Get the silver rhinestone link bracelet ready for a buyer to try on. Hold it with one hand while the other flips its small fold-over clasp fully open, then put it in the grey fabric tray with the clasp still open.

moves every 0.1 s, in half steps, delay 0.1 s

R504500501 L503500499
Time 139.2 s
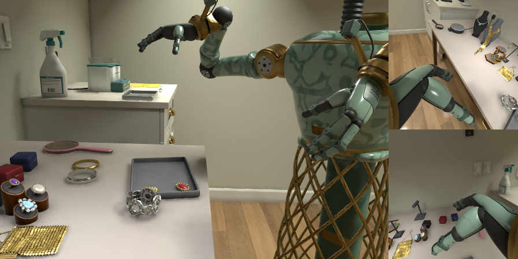C514 R478503456458559431411490545081t513490603i518589604m503590605e515517517 L547532374432563539516461591080t513510603i518411604m503411605e630480362

Lm500501500
L504500501i498500500m500516499
R503498499 Li496500500m500537488
Li496500500m501547468
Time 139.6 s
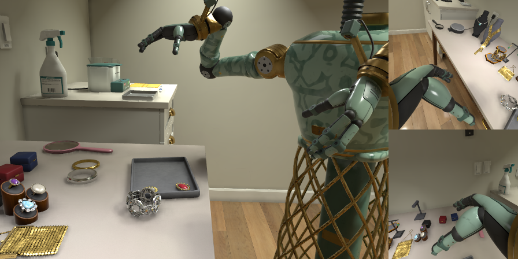C514 R478503456458559431411490545081t513490603i518589604m503590605e515517517 L547532374432563539516461591080t513510603i517411604m503421605e630480362

Li497500500m502535463
Lm501515473
hold
Lm500501494
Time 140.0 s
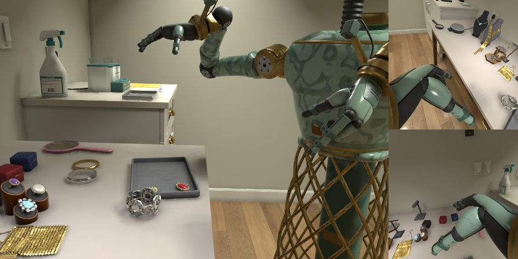C514 R478503456458559431411490545081t513490603i518589604m503590605e515517517 L547532374432563539516461591061t513510603i513411604m505463567e630480362

Rt500501500i500499500m500499500
R501508487503498499500t500509501i500491501m500491500
R499520465505494498500t500511501i500487501m500488500
R495532442509488495500t500514501i500487501m500488500
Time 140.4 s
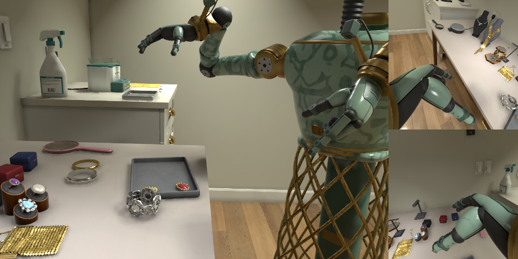C514 R477504454459560431411490544076t513495604i518583605m503584605e515516516 L547532374432563539516461591060t513511603i513411604m505464563e630480362

R489542425512484492500t500512500i500488500m500488500
R487552418514484491500t500512500i500489500m500488500
R488558420514484491500t500512500i500490500m500488500e473442459
R491564425513484490500t500512500i500488500m500488500e473452449
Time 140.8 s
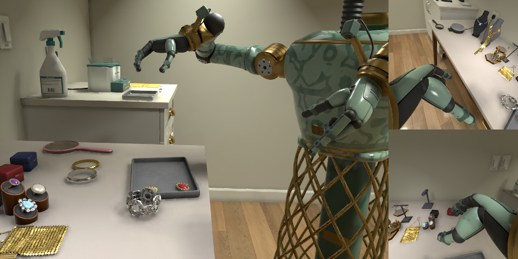C514 R475515437470569434406492534046t513510605i518567606m503569605e511505513 L547532374432563539516461591060t513511603i513411604m505464563e630480362

R493570431512486492500t500510500i500494500m500489500
R492574439509488495500t500503500i500494500m500495500
R494580444507488494500t500503500m500497500
R496586451509490495500t500503499i500495499m500498499
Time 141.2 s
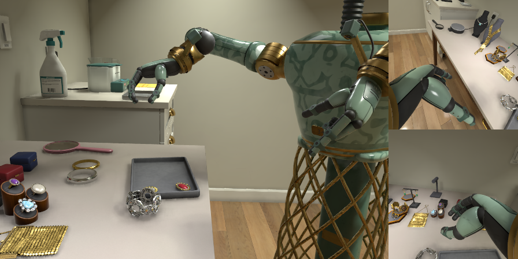C514 R472531423481576438403496524026t513519605i518558606m503558605e506496502 L547532374432563539516461591060t513511603i513411604m505464563e630479362

R496588455509492495500t501511498i500492498m500495499
R495590459506492496500t500501500i500501500m500499500
R496592462506492496500i500503500
R497582469506492496500i500504501
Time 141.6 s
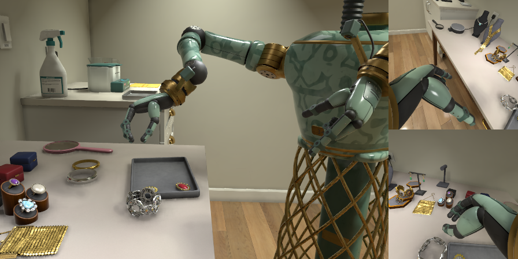C514 R471551413488580441402498517017t513525604i518554605m503555605e501496488 L547532374432563539516461591060t513511603i513411604m505464563e630479362

R499564476503494497500m500501500
R501538487503496499500
R501514496
R502502501500500500500
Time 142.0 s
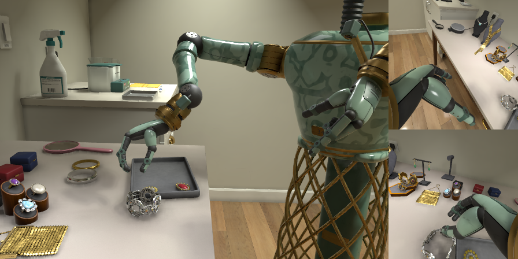C514 R470563409492582443401500513022t513522605i518557606m503556605e499501479 L547532374432563539516461591060t513511603i513411604m505464563e630479362

hold
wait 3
R504498501
hold
hold
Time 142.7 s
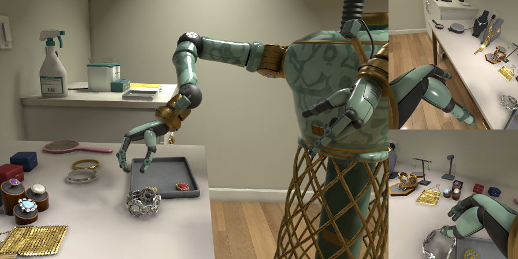C514 R470563409492582443401500514022t513522605i518557606m503556605e499501479 L547532374432563539516461591060t513511603i513411604m505464563e630479362

R502502501
R497518501
R491536501
R491542501500502500500
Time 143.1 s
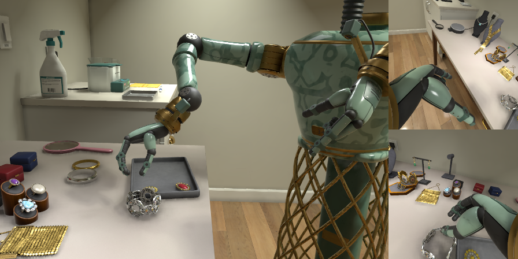C514 R470566408492582443401500514022t513522605i518557606m503556605e498502478 L547532374432563539516461591060t513511603i513411604m505464563e630479362

R496538500
R499532502e498526488
R501524503
R501518503
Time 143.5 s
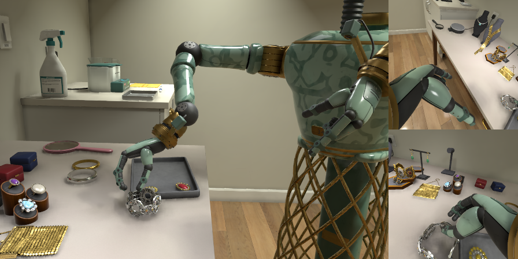C514 R468574408492582443401500514022t513522605i518557606m503556605e498507476 L547532374432563539516461591060t513511603i513411604m505464563e630479362

R502512501
R502506501
hold
hold
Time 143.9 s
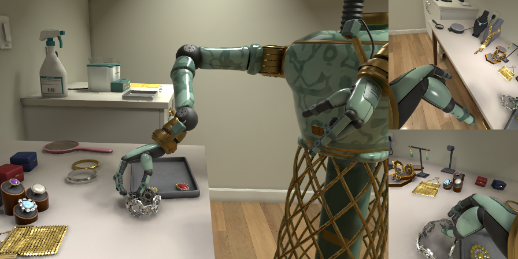C514 R468576408492582443401500514022t513522605i518557606m503556605e498509475 L547532374432563539516461591060t513511603i513411604m505464563e630479362

Rt500505500i500495500m500496500
Rt500506500i500494500m500495500
Ri500494500m500495500
Rt500505500i500494500m500495500
Rt500505500i500494500m500495500
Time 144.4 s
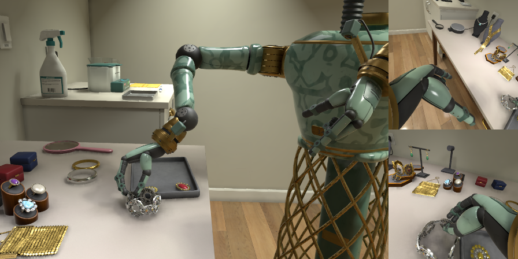C514 R468576408491582443401500514011t513527605i518551606m503551605e498509475 L547532374432563539516461591060t513511603i513411604m505464563e630479362

Rt500505500i500493500m500495500
Rt500505500i500493499m500495500
Rt500505500i500495499m500495500
Rt500503499m500499500
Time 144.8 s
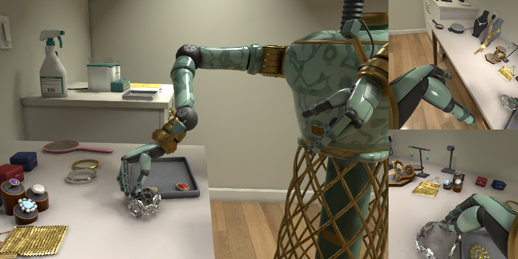C514 R468576408491582443401500514001t513532605i518544606m503546606e498509475 L547532374432563539516461591060t513511603i513411604m505464563e630479362

Rt501508497i499494498m500499499
Rt501513494i499490496m500497497
Rt502514494
Rt502514495i499489496m500495498
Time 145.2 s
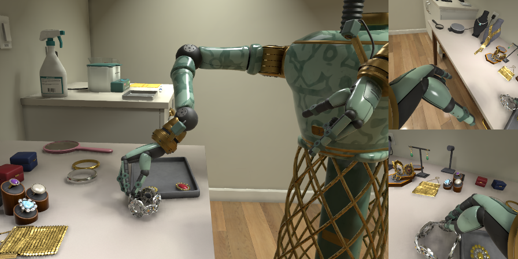C514 R468576408492582443401500514000t513533604i518543606m503546605e498509475 L547532374432563539516461591060t513511603i513411604m505464563e630479362

hold
hold
hold
hold
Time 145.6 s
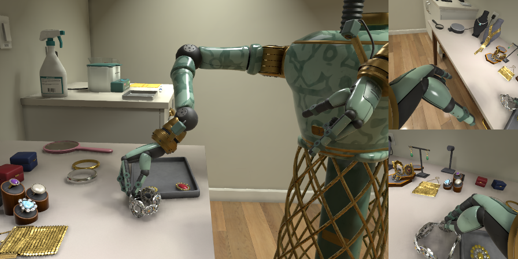C514 R468576408491582443401500514000t512532605i519542606m503545605e498509475 L547532374432563539516461591060t513511603i513411604m505464563e630479362

hold
R501488503501500498500 L491498512501508503500t500496501i500503501
R503474503501498498500 L479496526502520505500t500491500i500510499
R506456511500488500500 L467496541502530507500t500488495i500511496
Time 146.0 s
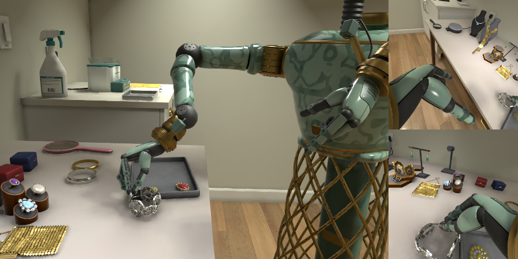C514 R468574408492582443401500514000t512532605i519541605m503545605e498508475 L545532375433561542520461590057t513508604i513413605m505464563e630479362

R511444521500476500500t502515494m501494497 L459494550503538508500t500488495i499510497m500500499
R518442531497462503500t502512496i499494497 L455494555503542508500t500485500i500513501m500500498
R526448538493452506500 L454494557503542510500t500500499i500502496m501500500
R527460541490448509500 L454498557502542512500t500499497i500500497
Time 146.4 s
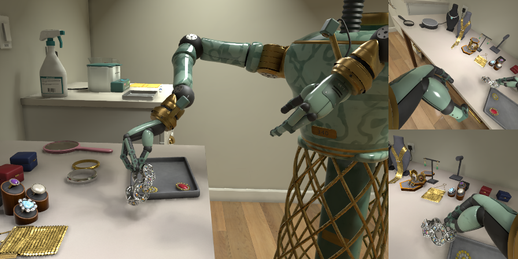C514 R471563413504581442400499492000t512537604i519538604m503545605e499502487 L536531387445557561547461579033t513492602i513429603m505464562e622478362

R525468540487448510500 L452502556505542510500t501490497i501509499m500500499e436504505
R526476538485450511500t502512495 L453508554505542509500t500503498i500497499m499500500e431508507
R527480536481450510500 L453512553503542510500t500501500i500501499
R525480536479450509500 L451516554502540512500t501492499i501509497m500500498
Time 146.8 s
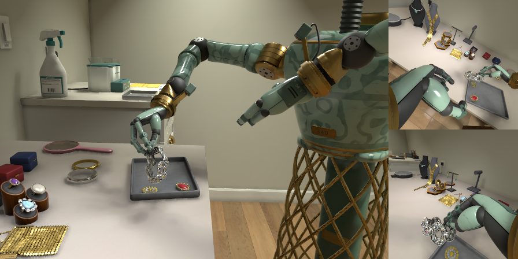C514 R477557422521576438411489456000t512538604i520538604m503545605e506503505 L526532400464553577572463559031t513491599i513431600m505464562e608478363

R522482537477452508500e508482507 L452520556505540510500t500504498i500496498m500500501
R524486537476452506500e501490498 L454526557505542510500t500500499i500499500m501500500
R525486540477450504500e493504491 L454530557505542510500t500493499i500505499m500500498
R527490541480450501500e486510482 L453530554503542510500t499505498i499495499m500500501
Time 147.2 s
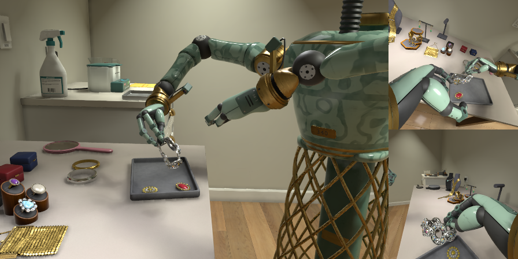C514 R482553429540566437433474431000t512538604i520538604m503545605e508502508 L515536412486549586589467533031t513491599i513431599m505464562e595496360

R527492541481450499500e477508465 L455532553503540510500t500502499i500498499m500500501
R526492538484448498500 L463534561505534509500t500497499i500503499m500500499
R528490533486446497500 L473536569504526506500t500505498i500495499m500500501
R528492528493450497500 L487532566
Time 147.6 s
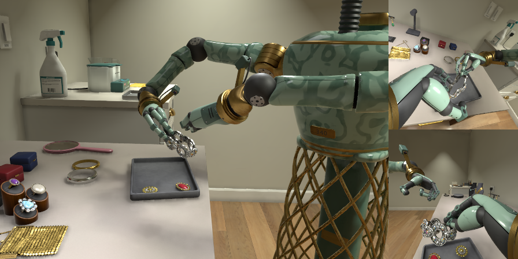C514 R486552438562559448463464414000t512538604i520538604m503545605e505503503 L506543425508546589596472505027t513488598i513433597m505464561e580515369

R527494524497456497500 L501526558499500502500
R523494518499466497500 L508518544
R518494514500476500500 L509512532
R512496507500486500500 L508506518500498500500
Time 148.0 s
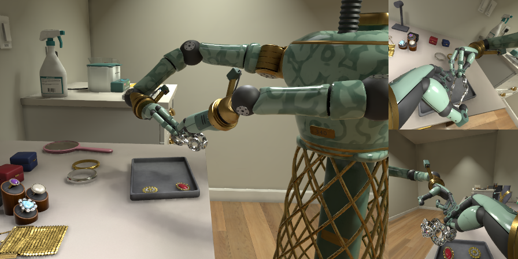C514 R491551443576556467489462408000t512538603i520538604m503545605e500505493 L505549437510546588596473503038t513496596i513425597m505464563e574519376

R507498503
hold
hold
L504498500
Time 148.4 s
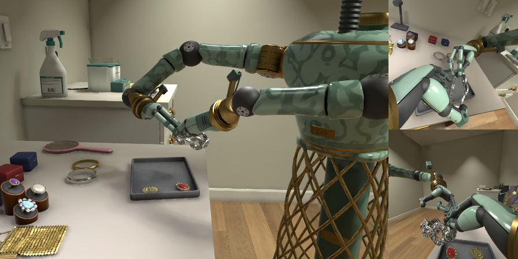C514 R491551444577556471493462408000t512538603i520538604m503545605e500506491 L505549438509546588596473504039t513496596i513425597m505464563e574518376

hold
R511496500
hold
hold
hold
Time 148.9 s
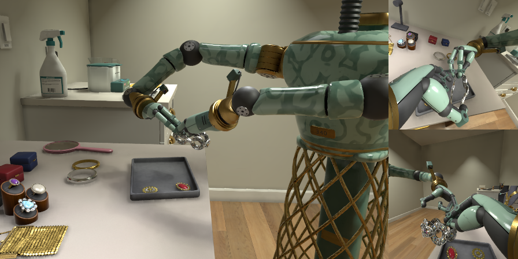C514 R492551444577556470493462408000t512538603i520538604m503545605e500505492 L505549438509546588596473504039t513496596i513425597m505464563e574518376

R500498494499504502500 L504486474
R493498484499508502500 L505474444
R488500471499514504500 L513468428
R482502459500518506500 L521466424
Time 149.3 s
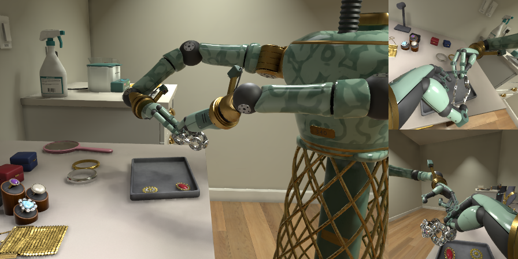C514 R490551443576557468490461408000t512538603i520538604m503545605e500506491 L505547432509546588596473504039t513496596i513425597m505464563e576518374

R481504445500522506500 L537468428499500502500
R481508439499526508500 L552470434e547482456
R485512434499526508500 L562474441
R488516433497524507500 L565478448
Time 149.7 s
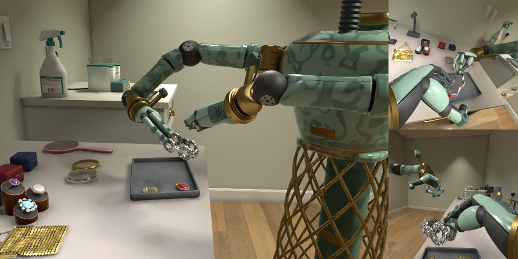C514 R485552431567560456478460411000t512538603i520538604m503545605e499506488 L511540416508546588596474505039t513496596i513425597m505464563e585515364

R492522432497524507500 L557484460
R491526434499524508500 L543490472
R494532438500522506500 L524496488
R497538441498520506500
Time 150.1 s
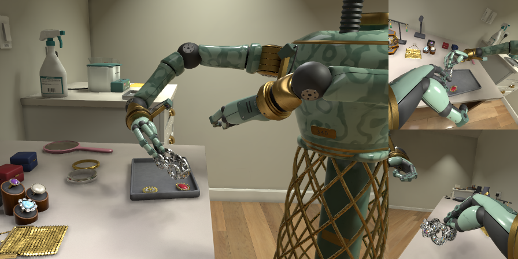C514 R482557415556562445465458416000t512538603i520538604m503545605e498508483 L523536407508546588596474505039t513496596i513425597m505464563e596513357

R499544454499516504500
R501544470500510504500
R504538484
R506532496499502502500
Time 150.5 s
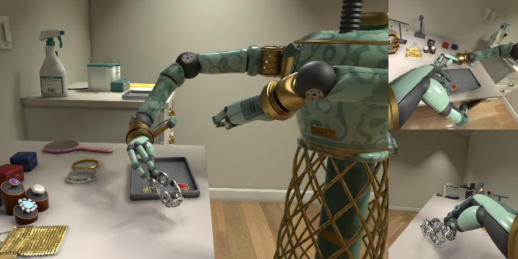C514 R480567405547564439457456421000t512538603i520538604m503545605e498514477 L523536406509546588596473504039t513496596i513425597m505464563e597513357

R506526500 L504498500
R504522501
R504516501
R504512501
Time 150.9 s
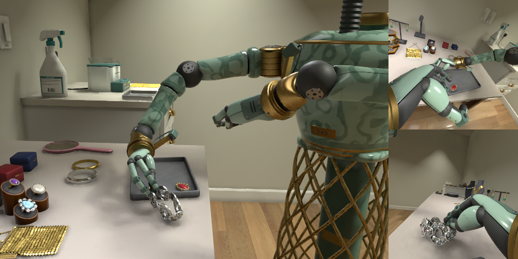C514 R480573404546564438457455422000t512538603i520538604m503545605e499520474 L523536406509546588596474504039t513496596i513425597m505464563e597513357

R504508501
R504506500
R506502500t501510496
hold
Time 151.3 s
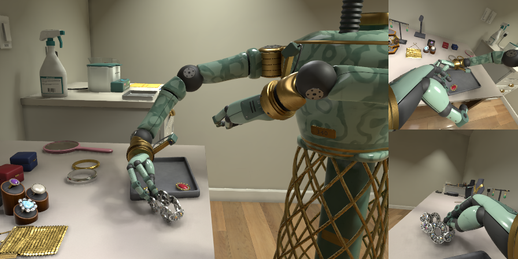C514 R480576404546564438457455422000t512538603i520538604m503545605e499522472 L523536406509546588596473504039t513496596i513425597m505464563e597513357

hold
hold
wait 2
L508500501
hold
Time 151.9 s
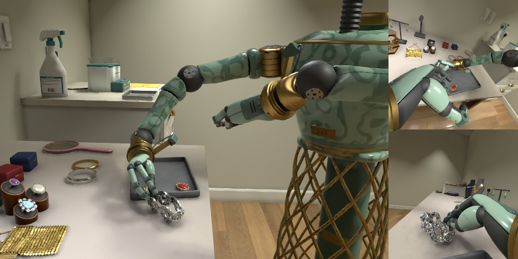C514 R480576404546564438457455422000t512538603i520537604m503545605e499522473 L523536406509546588596473504039t513496596i513425597m505464563e597513357

hold
hold
Rt501508497i497495498m500495498
Rt500503499i499498499m500498499
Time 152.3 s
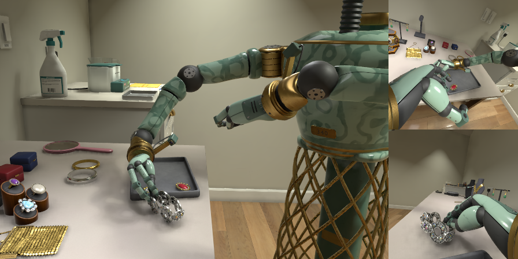C514 R480576404546564438457455422000t512538603i520537604m503545605e499522473 L524536406509546588596473504039t513496596i513425597m505464563e597513357

Rt500499500i501500500m500501500
Rt501498500i501502501m500502500
Rt501497500i501504501m500503500
Rt501496500i501506501m500504500
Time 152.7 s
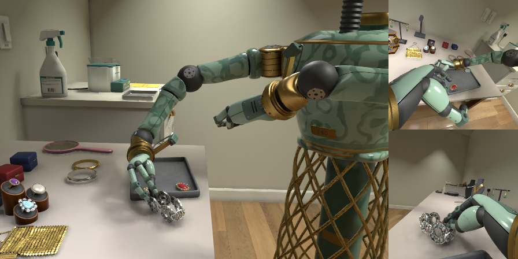C514 R480576404546564438457455422000t510536604i520538604m503547606e499522473 L524536406509546588596474504039t513496596i513425597m505464563e597513357

Rt502491500i502513501m501508499
Rt502492501i500514501m501505499
Rt502494501i500511500m500502500
Rt501495501i498505500m500499500
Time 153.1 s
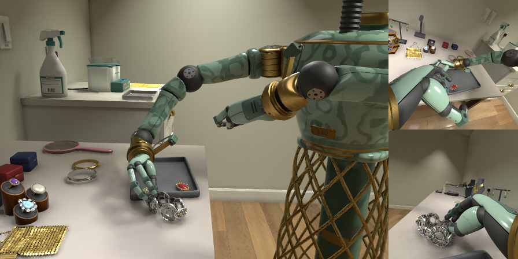C514 R480576404546564438457455422009t512530604i520548606m503554605e499522473 L524536406509546588596473504039t513496596i513425597m505464563e597513357

Ri498502500
R504496501t500496501
R504492501t500497500
R504482501503502499500t500499500
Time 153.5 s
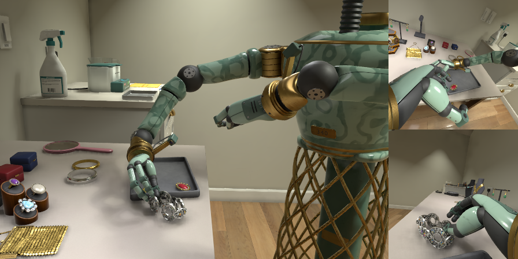C514 R480576404546564438457455422015t513525605i518553605m503553605e499522473 L524536406509546588596473504039t513496596i513425597m505464563e597513357

R504474501505506498500t500501500
R505470504512514496500
R507468505520522493500
R507470503526530489500
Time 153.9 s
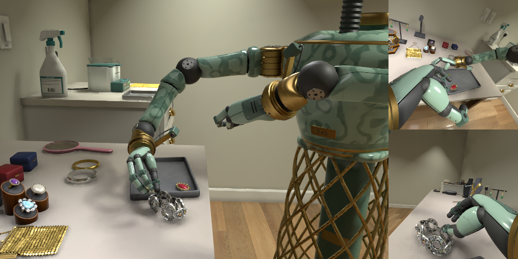C514 R480571404544566439452460422016t513525605i518553605m503553605e498516477 L524536406509546588596473504039t513496596i513425597m505464563e597513357

R506476500533536487500
R506484502536538486500
R506492502536538486500
R506498502531532486500
